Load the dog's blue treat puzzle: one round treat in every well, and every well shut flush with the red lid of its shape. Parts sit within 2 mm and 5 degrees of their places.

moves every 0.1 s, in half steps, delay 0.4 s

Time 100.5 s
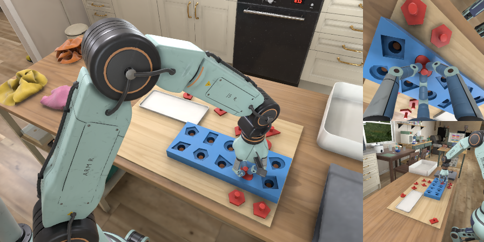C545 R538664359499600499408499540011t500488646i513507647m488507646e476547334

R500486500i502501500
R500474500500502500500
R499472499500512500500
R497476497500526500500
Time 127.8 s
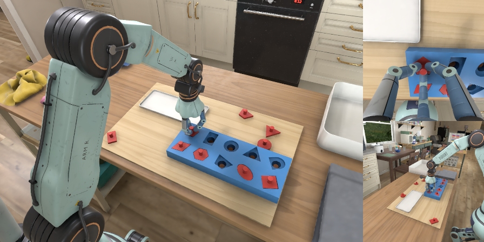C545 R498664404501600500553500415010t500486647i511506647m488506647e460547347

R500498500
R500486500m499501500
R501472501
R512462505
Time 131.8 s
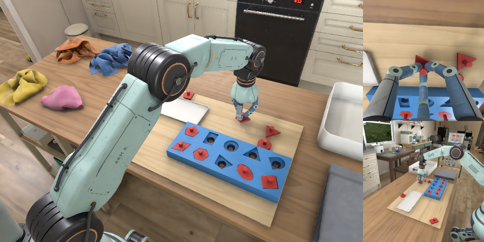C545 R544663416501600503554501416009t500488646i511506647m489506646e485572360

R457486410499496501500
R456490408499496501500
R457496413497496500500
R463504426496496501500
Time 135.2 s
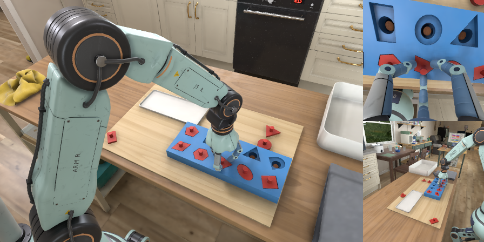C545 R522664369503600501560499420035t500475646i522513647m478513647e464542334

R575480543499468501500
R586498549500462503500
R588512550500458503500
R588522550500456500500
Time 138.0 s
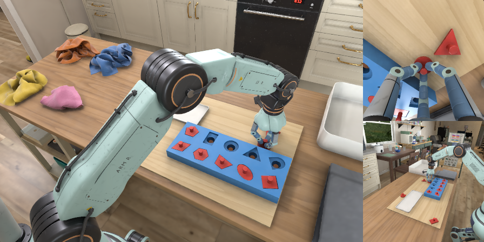C545 R561671391501600501597500476010t500488648i511507648m488507648e493571349

R429464486
R420484485
R420500485
R431512486
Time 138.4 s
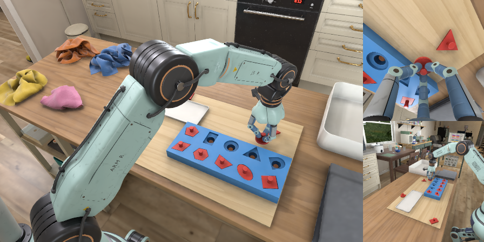C545 R556660390501600501597499476009t500488646i510506647m489506646e488563346

R447520488
R465522494
R480520496
R492512500
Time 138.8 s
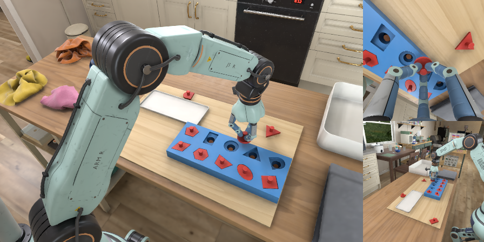C545 R539656387501600501597499476009t500488646i510506646m489506646e476552342

R497506500
hold
hold
R500502500
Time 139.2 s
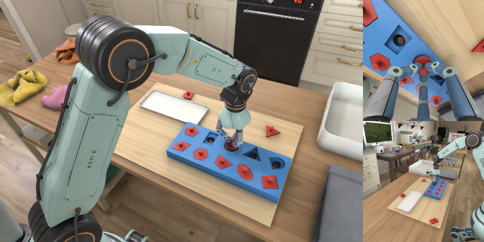C545 R531660385501600501597499476009t500488646i510506646m489506646e472549341

R501506501
R501510501
R499512501
R499512501
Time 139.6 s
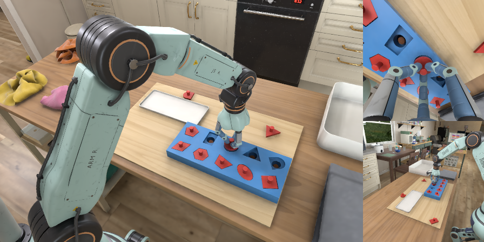C545 R531661385501600501597500476009t500488646i510506646m489506646e472549342

R500510500i495497497
R500506500
R500502500
hold
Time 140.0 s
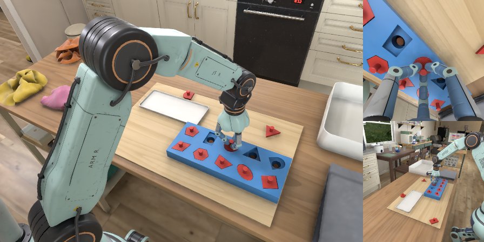C545 R531663385501600501597500476009t500488646i510506646m488506647e473550342

hold
R500498500t500502499i497498499m503498499
Rt500501500i499500500m500500501
Rt500498500i502501500m498501500
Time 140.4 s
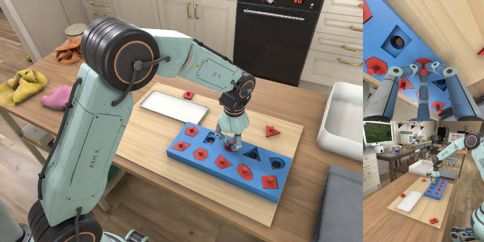C545 R531664385501600501597500476009t500488646i510506646m489506646e473550343

Rt500496500i504502500m497502500
Rt500489500i510505500m491505499
Rt500488500i510506500m490506500
Rt500492500m493504500
R500496500i504502500
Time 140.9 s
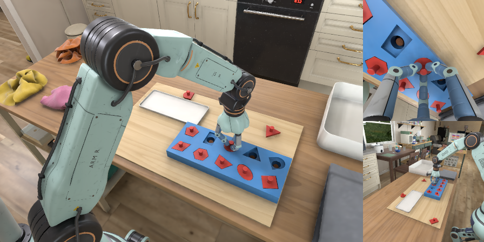C545 R531664385501600501597500476011t500487647i511507647m487507647e473550343

R500486500
R503472500
R515464508
R530464516
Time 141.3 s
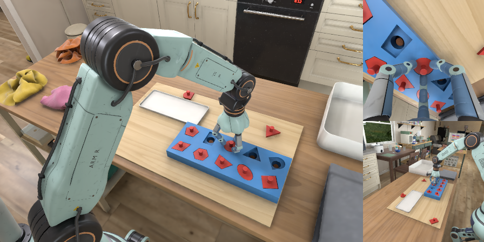C545 R531664385501600501597500476033t500475646i521512647m478512647e473550343

R555476529
R576488540
R585502545
R584510543
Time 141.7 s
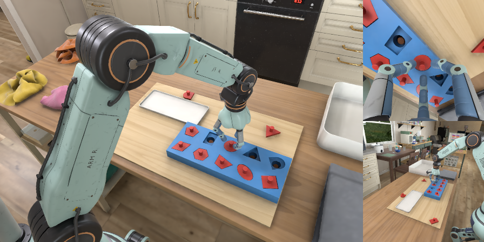C545 R532658386501600501597500476035t500474646i522513647m478513647e472549342

R584516543500500500500
R580522541
R569524535
R555524529
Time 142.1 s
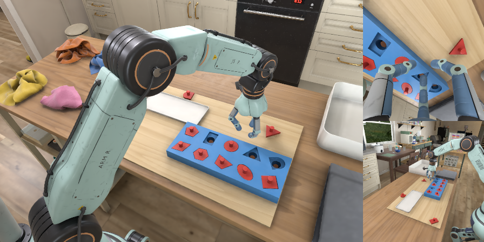C545 R547655394500600501597500476035t500474646i522513647m478513647e481558347

R539522519
R525520513
R511512506
hold
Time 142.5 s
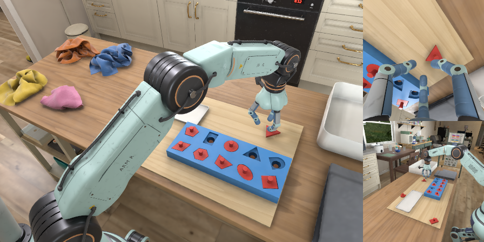C545 R564659403499600500597501476035t500474646i522513647m478513647e495577353

R500500500
hold
Rt500505500i495497500m505497500
R501510499
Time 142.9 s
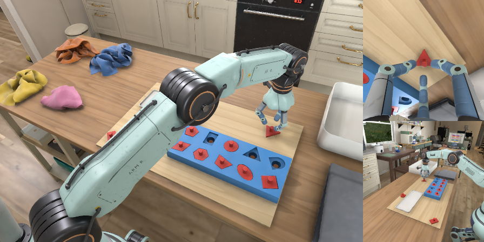C545 R569663406500600501597500476035t500474646i522513647m478513647e500587355

R501520499t500505500m505497500
R501528499t500505500i495497500m505497500
R500528500t500505500i495497500m505497500
R500522500t500505500i495497500m505497500
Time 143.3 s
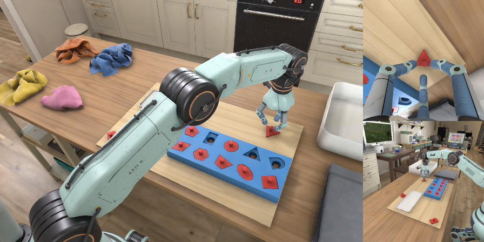C545 R569664406500600501597500476031t500477647i520512647m480511647e500586355

R500516500t500505500i495497500m505497500
Rt500505500i495497500m505497500
R500504500t500499500i495497499m506497499
Rt500502499i497498498m503498498
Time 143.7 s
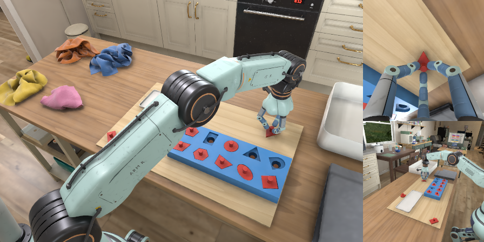C545 R570669406500600501597500476017t500483647i515508647m486508647e500588356

R499498499t500505497i494497496m507497496
R493484493m506497496
R487470482500502500500t500505498
R472458463500512500500
R459454445500524500500
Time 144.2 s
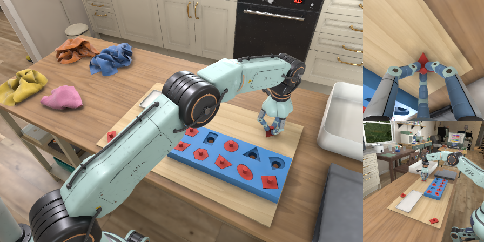C545 R570671406500600501597500476010t500485647i512506647m489505647e500589356

R453458438500540500500i494497497
R449466433500552500500
R447474432499558501500
R449482433499560501500
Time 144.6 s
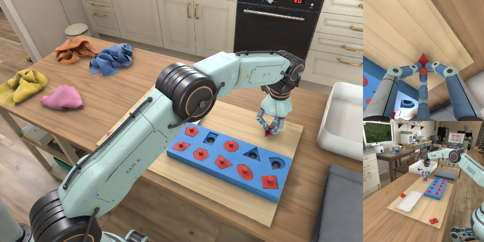C545 R567665401500600501596500472009t500487646i511506647m490506647e497579353

R455496441499554501500
R463508453499544501500
R478518472499532501500
R490522485499524501500
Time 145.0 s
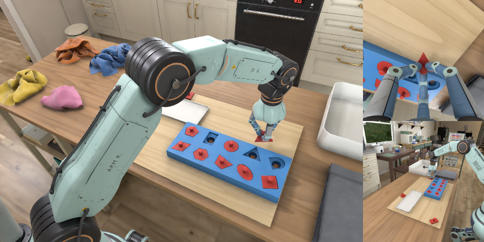C545 R556658387501600501580500440009t500487646i511506646m490506647e487561345

R496514496
R499504499
R500500500500500500500
hold
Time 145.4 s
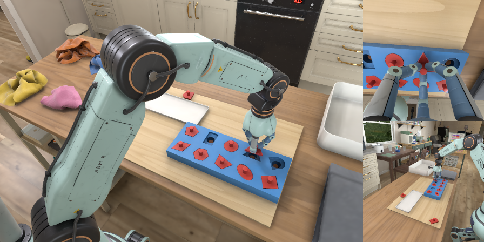C545 R548659376501600501555500416009t500487646i511506646m490506647e481553340

hold
R499502499500502500500
R499506499
R500510500
R500512500
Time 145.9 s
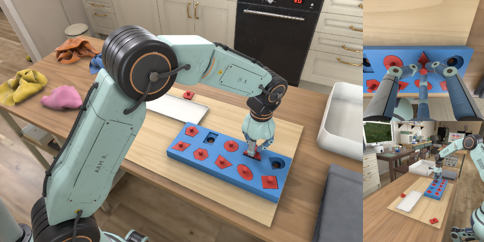C545 R547661376500600501550500413009t500487646i511506646m490506647e481554340

R500512500
R500512500
hold
hold
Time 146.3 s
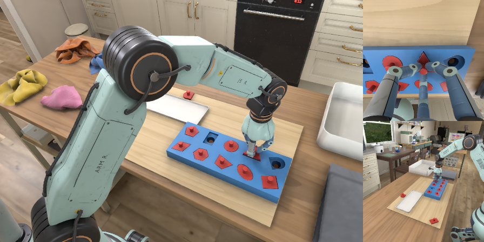C545 R547662375500600501549500413009t500487646i511506646m490506647e481554340

hold
R500500500t500503499i496497498m504498498
R500498500t500501499i499499499m501499499
Rt500499500i501501500m499501500
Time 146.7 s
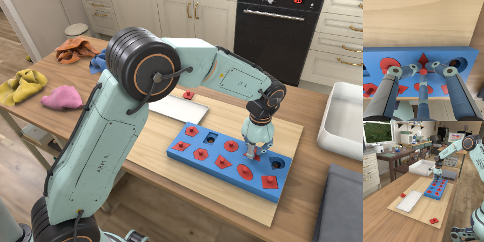C545 R547664375500600501549500413009t500487646i511506646m489506647e482555340

Rt500497500i503502500m497502500
Rt500495500i504503500m496502500
Rt500488500i510506500m489506500
Rt500490500
R500498500m493504500
R500486500
R499472501
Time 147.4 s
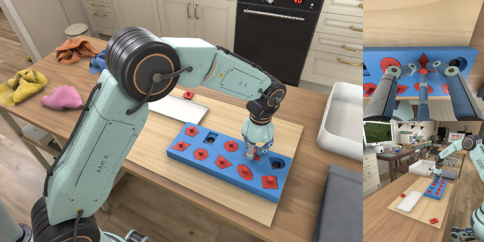C545 R547664375500600501549500413015t500484646i514508647m487507647e482555340

R491464514501498499500
R483462532501496499500
R467470556500494500500
R456480577499492501500
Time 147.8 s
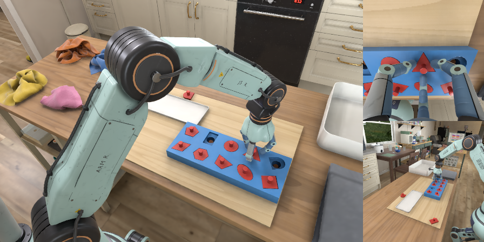C545 R547663376501600501549500413035t500474646i522513647m478512647e481554340

R451490586500490500500
R450496588500488500500
R450500588501488501500
R448506586501488501500
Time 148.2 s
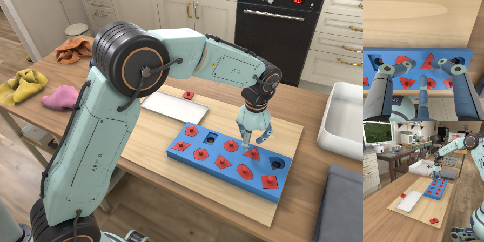C545 R543655382501600501552500414036t500474646i523513647m477513647e477552341

R450508585500488500500
R451508586500488500500
R451510586501488501500
R451512586503488500500
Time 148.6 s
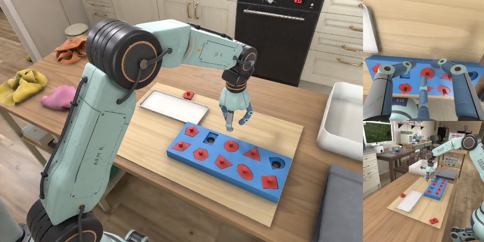C545 R532654401501600501559500419036t500474646i523513647m477513647e473553348

R450514585503490500500
R450514585501490501500
R450514585501488501500
R451514584501488501500
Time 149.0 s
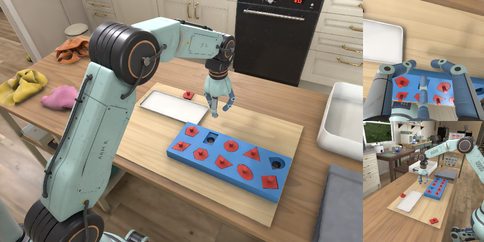C545 R521656420500600500566500425036t500474646i523513647m477513647e471559357

R451514584501488499500
R453516582501490499500
R459514571501492501500
R467512559501492501500
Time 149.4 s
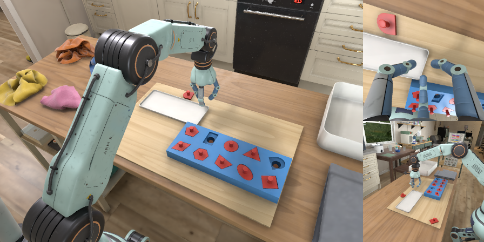C545 R509659439500600501572501431036t500474646i523513647m477513647e469567367

R475510544
R483508532501496499500
R492504515
hold
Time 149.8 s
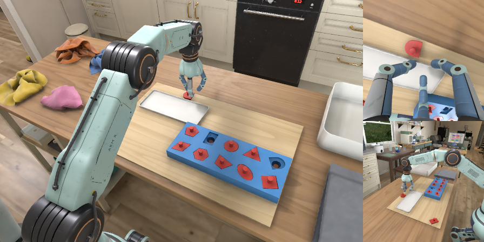C545 R499662457500600501577501437036t500474646i523513647m477513647e466580378

hold
R500510500t500504500i496497500m505498500
R500520500
R500528500t500504500i495497500m505498500
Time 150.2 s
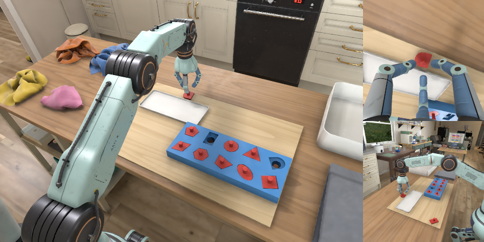C545 R495663464500600501579501439036t500474646i523513647m477513647e464587382

R500528500t500504500i495498500m505497500
R500522500t500504500i495498500m504497500
R500516500t500504500i495497500m505497500
Rt500504500i495497500m505497500
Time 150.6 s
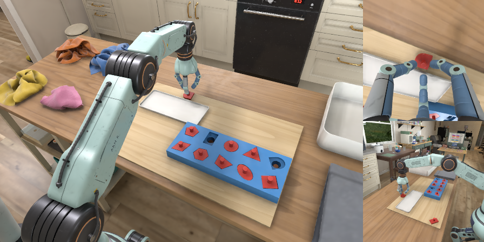C545 R495665464500600501579501439030t500477646i520511647m480511647e464587383

Rt500504500i495497500m505497500
R500500500t500504501i495497500m505497500
R501498499t500504500i495497499m505497499
R505486493t500502499i496498498m504498498
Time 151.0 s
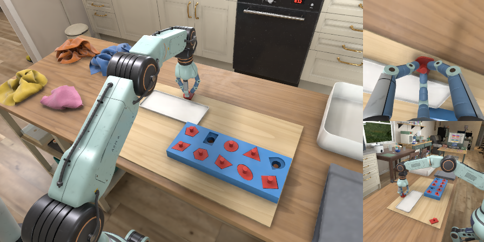C545 R495670464500600501579501439019t500482646i515509647m485508647e465589383

R511470485500498500500t500504497i493496496m507496496
R523460466500486500500
R536458447499472501500i494497497
R543460437499458501500i495497497m506498497
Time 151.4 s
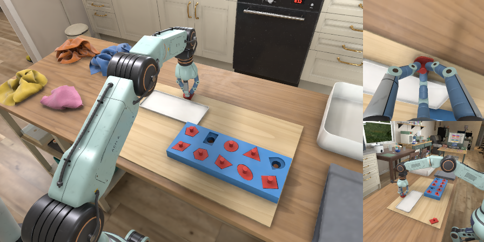C545 R495670464500600502579501439010t500485647i511506648m489506648e465589383

R548468433500444500500
R548474431500432500500
R548476431500426500500
R548478431499422499500
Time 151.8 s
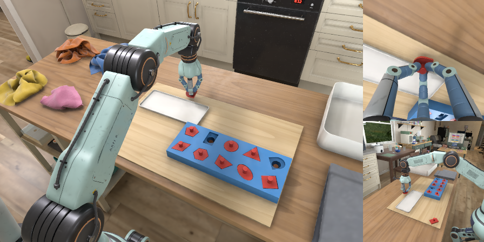C545 R500663457500600502586501448009t500486646i510506647m490505647e466580378

R549480429497420500500
R548484431497422500500
R549486429500422500500
R549486429500422500500
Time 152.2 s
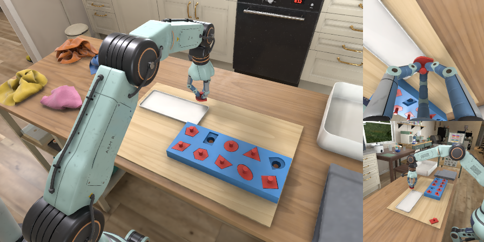C545 R510657442500600502600500494009t500486646i510506647m490506647e469568368

R549488429499422499500
R549490429499422499500
R549492429497422500500
R549492429497422500500
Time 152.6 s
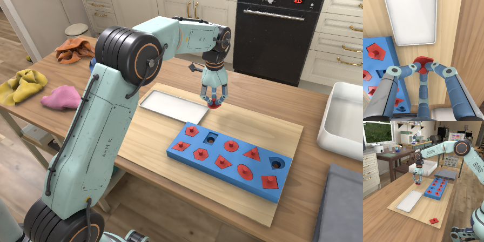C545 R521653427500600502586499551009t500486646i510506647m490506647e472561359

R549494429500422500500
R551496428500422500500m505497497
R549498429499422499500
R548502431499422499500
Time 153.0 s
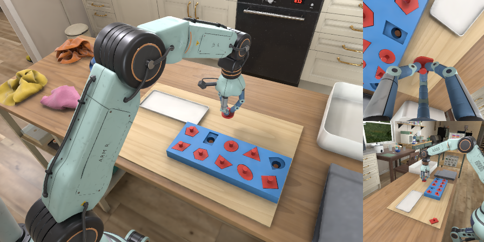C545 R532651411500600502543499590009t500486646i510506647m490506647e475557352

R549504429499422499500
R549506429499422499500
R549510429499422499500
R548516431497424500500
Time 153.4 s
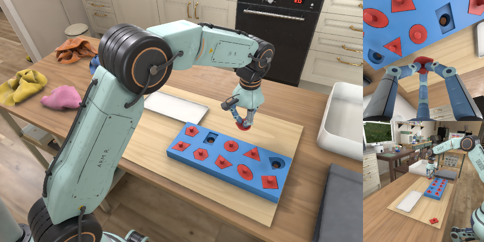C545 R544650395500600502485498599009t500486646i510506647m490505647e479555346

R546522435499430501500
R538528447500440500500
R528530459500450497500
R516530475499462499500
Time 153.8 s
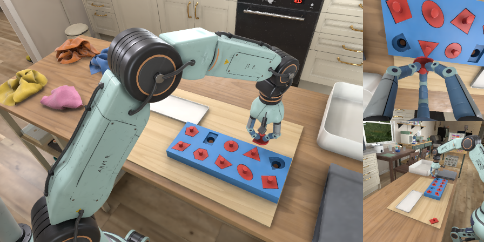C545 R554651380500600501433499574009t500486646i510506647m490505647e483556340

R508526488500474500500
R503516497500486500500
hold
hold
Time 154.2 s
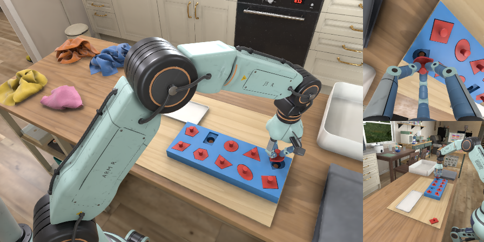C545 R563657368500600501407500536009t500486646i510506647m490505647e489559337

hold
R499500501500498500500
R496500501500494500500
R496502501
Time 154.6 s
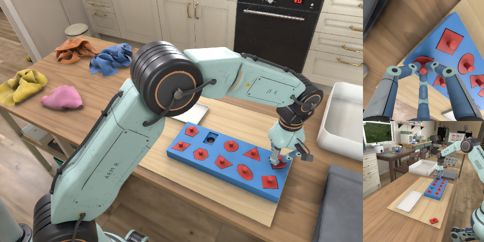C545 R564661366500600500403500524009t500486646i510506647m490505647e491560337

R499504501500498500500
R501510501
R500512500
R500512500
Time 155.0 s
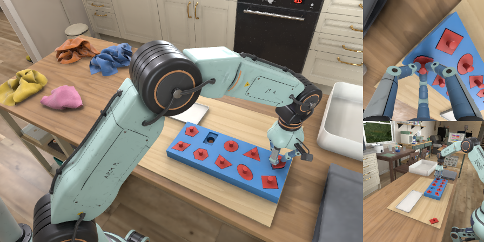C545 R563661366500600500402500521009t500486646i510506647m490505647e491560337

R500510500
R500506500
hold
hold
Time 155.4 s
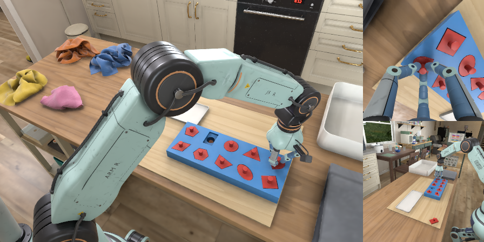C545 R563663366500600500402500521009t500486646i510506647m490505647e491561337

Rt500502499i497499499m502498499
R500498500t500501500i499500500m501500500
Rt500498500i502501500m498501500
Rt500496500i504502500m497502500
Rt500489499i511506499m489507499
Rt500489500i511506500m489507500
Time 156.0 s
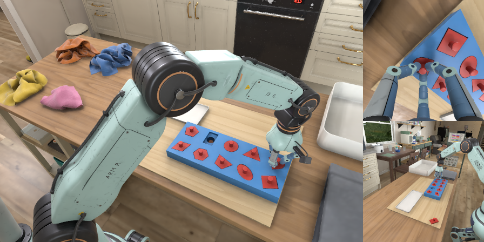C545 R563664366500600500402500521009t500485646i510506647m490505647e492561338

Rt500494500i508505500
R500498500
R500486500i501501500m499501500
R499472501
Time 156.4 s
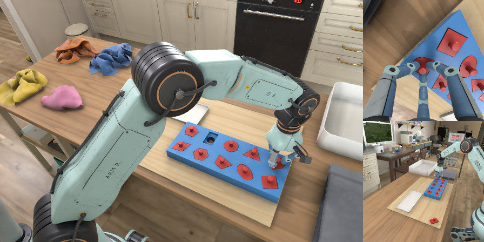C545 R563664366500600500402500521020t500480646i515508647m486508647e491561338

R489458502
R474452507
R445454517
R419462526
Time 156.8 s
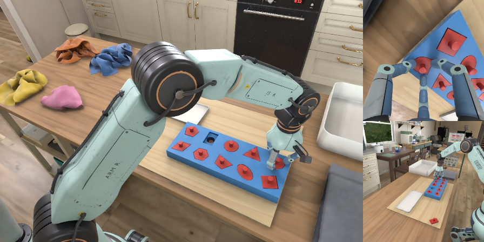C545 R563663366500600500402500521036t500474646i523513647m477513647e491561337

R405472528
R402484528
R403492530
R402496531
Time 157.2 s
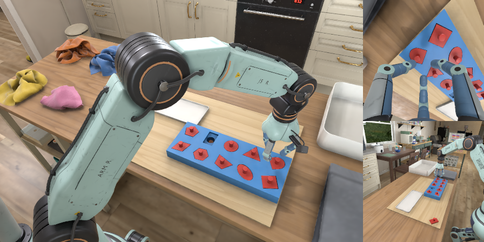C545 R557653368500600501402500521036t500474646i523513647m478513647e484554336

R401500530
R401504530
R402506531
R402506531
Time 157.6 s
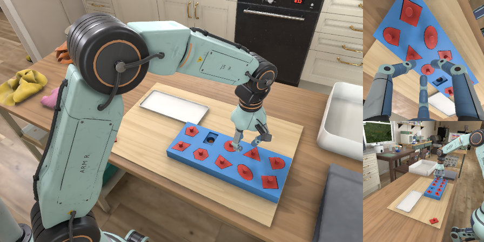C545 R536649375501600501402501521036t500474646i522513647m478513647e469545335

R402508531
R401510530
R403510530
R402510531
